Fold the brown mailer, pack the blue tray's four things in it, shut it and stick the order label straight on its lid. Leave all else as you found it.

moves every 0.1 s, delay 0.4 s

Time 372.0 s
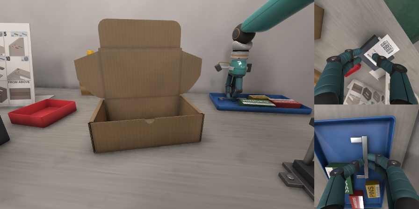C521 R576551397501600498511502599004t500487644i512508645m488508645e588461331 L407515312507600503419507442024t500521645i512480646m488480646e406459235 E458521

R479478458501484499500
R477483454500482500500
R476487453499481500500
R476487452499481500500
R474486452499481500500
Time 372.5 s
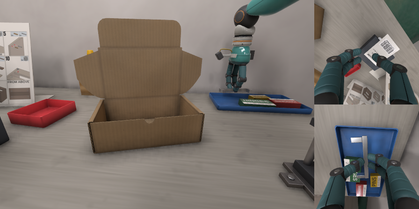C521 R571538389502600499498501600004t500487644i512509646m488508646e595454326 L407515312507600503419507442024t500521645i512480646m488480646e406459235 E458521

R473487454499481500500e512498487
R470489457499480500500
R465490459499478500500
R462493462498477500500
R458494464497477500500
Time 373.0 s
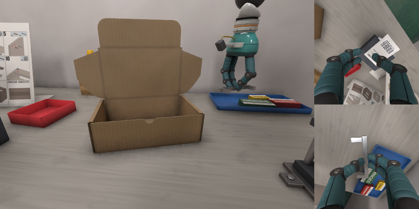C521 R557529361503600500460501592004t500487644i512509646m488508646e608447313 L407515312507600503419507442024t500521645i512480646m488480646e406459235 E458521

R456495467497477500500t500520490i500483492m500483492
R454497471498476500500
R452499477498475501500
R450500483498474501500
R448502490499474501500e453502527
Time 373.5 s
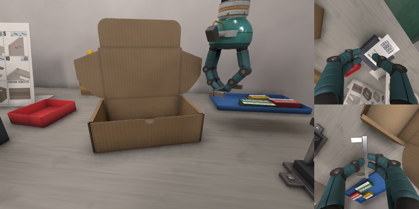C521 R538525342503600499429503570004t500487644i512509646m488508646e605447315 L407515312507600503419507442024t500521645i512480646m488480646e406459235 E458521

R447504498499474501500
R447506505500474501500
R447508510500474501500
R448508512501474501500
R452508512501476502500
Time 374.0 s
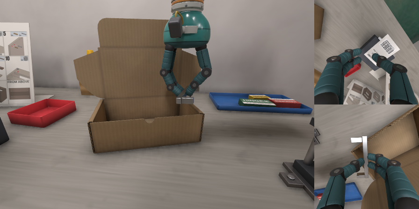C521 R511525332503600498404503529004t500487644i512509645m488508646e585448330 L407515312507600503419507442024t500521645i512480646m488480646e406459235 E458521

R470505507501485501500
R490501502500495501500
hold
hold
hold
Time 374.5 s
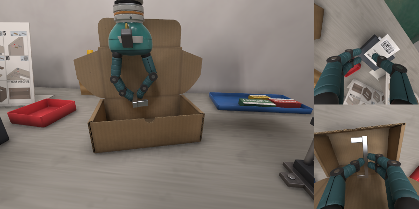C521 R484529337502600499402502482004t500487644i512509645m488508646e556454339 L407515312507600503419507442024t500521645i512480646m488480646e406459235 E458521

hold
R501520500e496505501
R501540500e493514503
R501546500e492519503
R501541500501500500500
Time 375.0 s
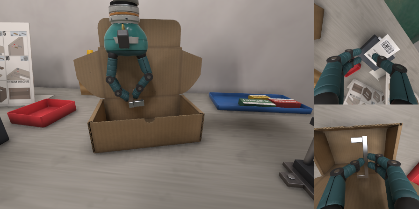C521 R483529337501600499402501482004t500487644i512509645m488508646e556454339 L407515312507600503419507442024t500521645i512480646m488480646e406459235 E458521

R500529500
R501520499
R500508500
hold
hold
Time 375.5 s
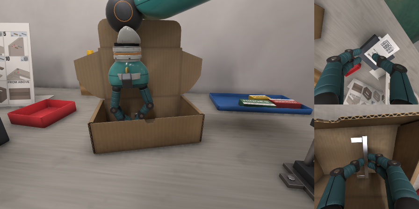C521 R484549337502600500402502482004t500487644i512509645m488508646e553461340 L407515312507600503419507442024t500521645i512480646m488480646e406459235 E458521

hold
Rt500515493i500487494m500487494
Rt500505498i500496498m500495498
Rt500499500i500501500m500501500
Rt500498500i500502500m500502500
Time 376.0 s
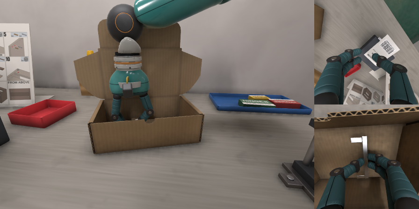C521 R484551337501600500402501482004t500487644i512508645m488508645e552463340 L407516312507600503419507442024t500521645i512480646m488480646e406459235 E458521

Rt500497500i500503500m500504500
Rt500496500i500505500m500505500
Rt500485501i500517501m500518501
Rt500472502i500527502m500524502
R501502500t500465501i500531502m500534501
Rt500467499i500534499m500534499
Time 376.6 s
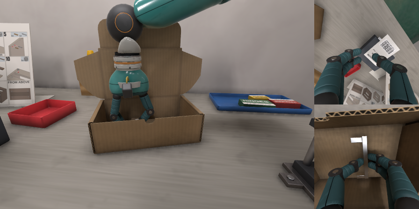C521 R484551337501600500402501482008t500485643i512510645m488510645e552463340 L407516312507600503419507442024t500521645i512480646m488480646e406459235 E458521

Rt500477498i500529498m500529498
Rt500502500i500523498m500521498
Rt500512502i500514499
Rt500514502i500506501m500504501
Rt500507502i500501502
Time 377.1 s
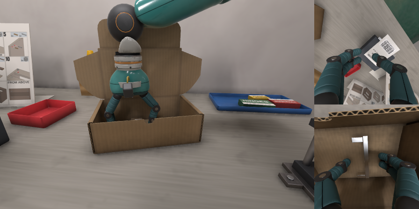C521 R484551337501600500402501482075t500449644i512539645m488542645e552463340 L407516312507600503419507442024t500521645i512480646m488480646e406459235 E458521

Rt500516500i500484503m500484503
Rt500525497i500474501m500475501
Rt500528495i500471499m500473499
Ri500478499m500481499
Rt500487502i500499501m500502501
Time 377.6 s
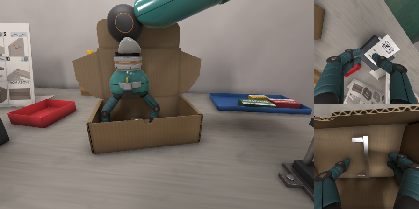C521 R484551337502600500402502482085t500453646i512555645m488554645e552463340 L407516312507600503419507442024t500521645i512480646m488480646e406459235 E458521

R503499501m500509502
R502480501i500508502m500511502
R501459500i500506501m500509501
R507449499500503499500i500502500m500502500
R517455498499508499500i500499500m500499500e520475494
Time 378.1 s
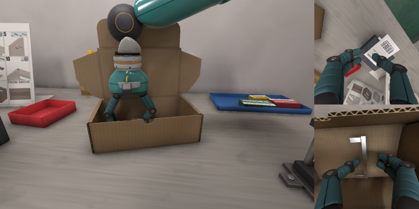C521 R484551337501600500402501482045t500471644i512534645m488532645e552463340 L407516312507600503419507442024t500521645i512480646m488480646e406459235 E458521

R532470496499515499500
R546484494500521499500m500498500
R553492494499523498500
R553492495499524498500
R552493497499524499500
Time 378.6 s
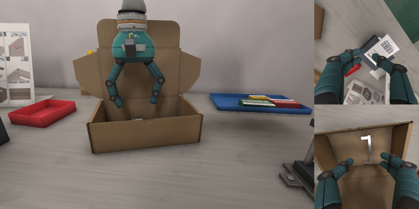C521 R491530337502600500400502494063t500460645i512540647m488540647e563452337 L407516312507600503419507442024t500521645i512480646m488480646e406459235 E458521

R552494499499525499500
R550496504500526499500
R548497508500526498500
R546498513499526499500
R544500516499525499500
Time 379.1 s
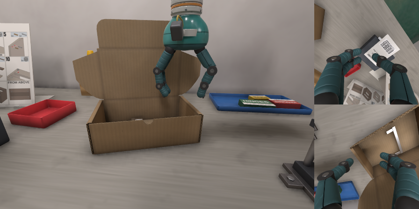C521 R520525335503600498408504539062t500460645i512539647m488539647e591448327 L407516312507600503419507442024t500521645i512480646m488480646e406459235 E458521

R542501520500525499500e523501477
R541502523500525499500
R540504526500526499500
R539505530500525499500
R539507534500525499500
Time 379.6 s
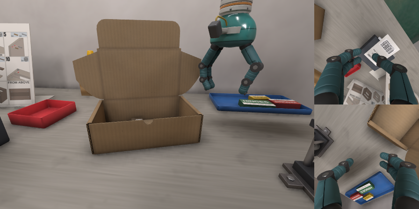C521 R543524341503600496433505574062t500460645i512539647m488539647e606447315 L407516312507600503419507442024t500521645i512480646m488480646e406459235 E458521

R537509537500525499500
R536510539499524499500
R534510540499523499500
R534510541500523499500
R532509537500521499500
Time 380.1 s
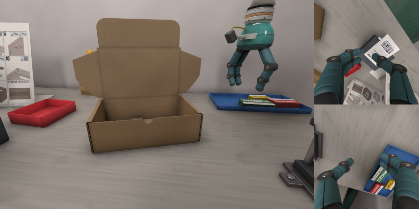C521 R566527359502600494480506598062t500460645i512539647m488539647e612446308 L407515312507600503419507442024t500521645i512480646m488480646e405459235 E458521

R520506523500514499500
R507502508
hold
hold
hold
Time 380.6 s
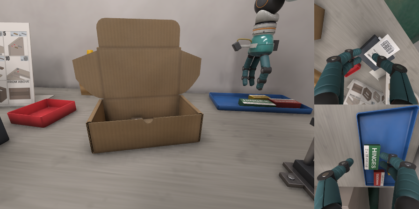C521 R582532378500600491518508598062t500460645i512539647m488539647e605449316 L407515312507600503419507442024t500521645i512480646m488480646e405459235 E458521

hold
R504512502502499500500
R508523503504499500500
R510527503504499499500
R510525503504500499500
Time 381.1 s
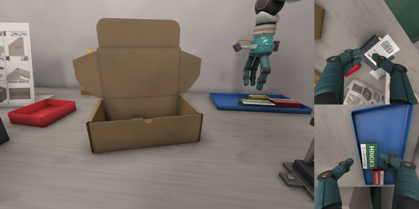C521 R582532378501600492518508598062t500460645i512539647m488539647e605449316 L407515312507600503419507442024t500521645i512480646m488480646e406459235 E458521

R506520502503500500500
R502514500
R500507501
R500502503
R501500504
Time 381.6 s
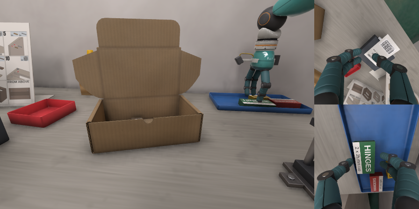C521 R586543379502600498518502598062t500460645i512539647m488539647e605450317 L407515312507600503419507442024t500521645i512480646m488480646e406459235 E458521

R501500504
R501501506
R502501509t500501501
R502500511
R502500510t500502500
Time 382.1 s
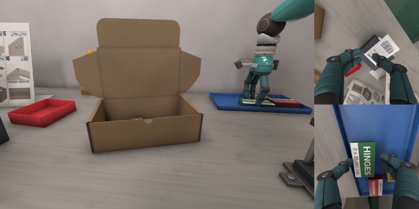C521 R587546381501600499517501598063t500459645i512539647m488539647e603451318 L407515312507600503419507442024t500521645i512480646m488480646e406459235 E458521

R501501506
hold
R500500501t500502500
hold
R499499500500501500500
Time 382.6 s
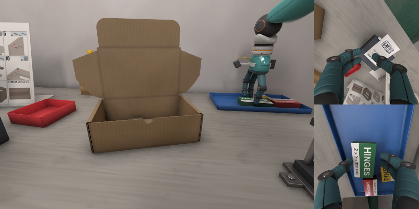C521 R587546385501600498517501598063t500459646i512539647m488539647e601452321 L407515312507600503419507442024t500521645i512480646m488480646e406459235 E458521

R497495495500505500500
R495492490500508500500
R496498492500506500500t500499500
R498506497
R499508498
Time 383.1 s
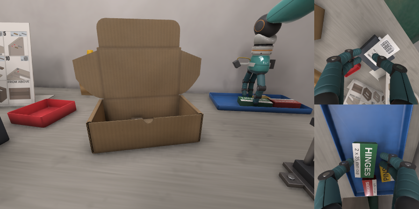C521 R587545384501600498520501598061t500461646i512539647m488539647e601452320 L407515312507600503419507442024t500521645i512480646m488480646e406459235 E458521

R500504498
R500502496
R499500496
R499500495
R498500496
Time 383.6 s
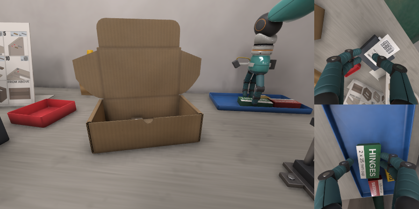C521 R586546382501600498526501597062t500460646i512540647m488540647e602451319 L407515312507600503419507442024t500521645i512480646m488480646e406459235 E458521

R499500497
Rm500498500
Rm500498499
R500500500
R500500500500499500500t500499500
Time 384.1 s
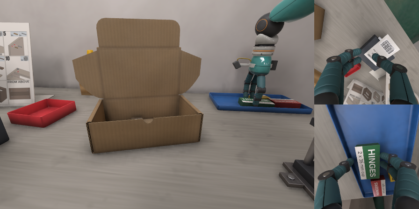C521 R585546380501600498526501597062t500461646i512539647m488540647e603451318 L407515312507600503419507442024t500521645i512480646m488480646e406459235 E458521

R501500502500497500500
R502501504500496500500
R502508503m500500501
R501513501500499500500
R500510500
hold
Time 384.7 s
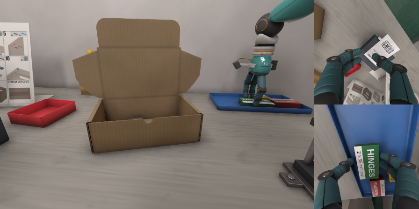C521 R586546381501600498523501597062t500460646i512539647m488538646e603451318 L407515312507600503419507442024t500521645i512480646m488480646e406459235 E458521

Rm500501500
hold
Rt500504500i500496500m500496500
Rt500505500i500495500m500495500
Rt500505500
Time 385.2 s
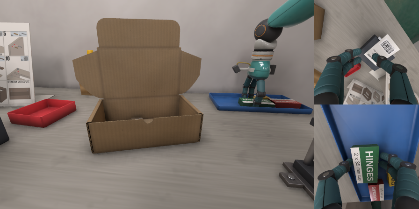C521 R586550381501600499521501598061t500461646i512539647m488539647e602452320 L407515312507600503419507442024t500521645i512480646m488480646e406459235 E458521

Rt500501500i500495500m500495500
Rt500499500i500495500m500495500
Ri500495500m500499500
Ri500495500
Ri500495500
Rt500502500i500499500m500498500
Rt500506499i500497499m500496499
Rt500509499i500494499m500493499
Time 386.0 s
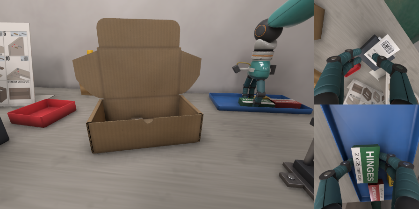C521 R586550381501600499521501598054t500463646i512534647m488534647e602452320 L407515312507600503419507442024t500521645i512480646m488480646e406459235 E458521

Rt500510498i500493499m500493499
Ri500492499m500492499
hold
Ri500491499
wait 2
R500484500
R498469499500498500500
R490466490500491500500
R481472479499483500500
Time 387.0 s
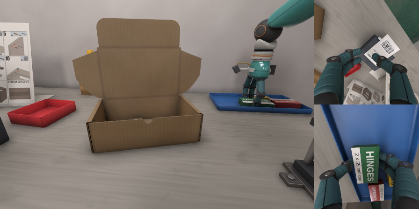C521 R586550381501600499521501598050t500465645i512533646m488533647e602452320 L407515312507600503419507442024t500521645i512480646m488480646e406459235 E458521

R476479473499477500500
R473485470500474500500
R471488468499474500500
R469487466499474500500
R466488465499475500500
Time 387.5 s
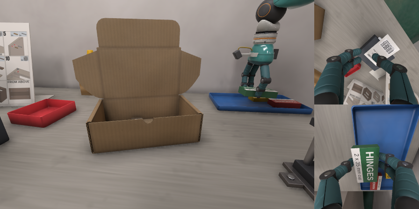C521 R580536375502600499504501600050t500465645i512532647m488532647e607448314 L407515312507600503419507442024t500521645i512480646m488480646e406459235 E458521

R463489463499476500500
R461490463499478501500e501502500
R461491463499480501500e498504504
R461493463499481500500
R460494462499481500500
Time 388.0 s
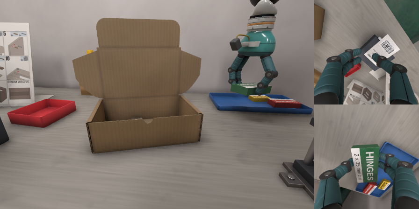C521 R561529355502600499452502588050t500465645i512532647m488532647e611444307 L407515312507600503419507442024t500521645i512480646m488480646e406459235 E458521

R459493463499482501500
R459494466499481501500
R457496473499478500500
R456498482499476500500
R458501494499475501500
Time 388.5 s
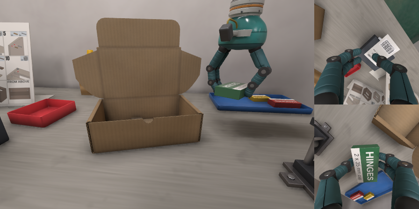C521 R542525336502600499426502567050t500465645i512532647m488532647e609445311 L407515312507600503419507442024t500521645i512480646m488480646e406459235 E458521

R461503504500474501500
R464505514500474501500e464507521
R465506520500474501500e466505518
R466507522501473501500
R469507521501475501500
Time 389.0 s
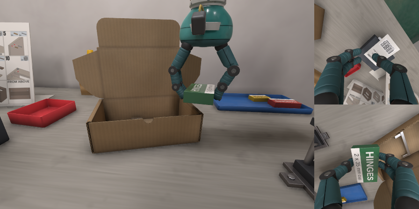C521 R517525327502600499403502524050t500465645i512532647m488532647e589450328 L407515312507600503419507442024t500521645i512480646m488480646e406459235 E458521

R482504513501485500500
R494501505
hold
hold
R499519499
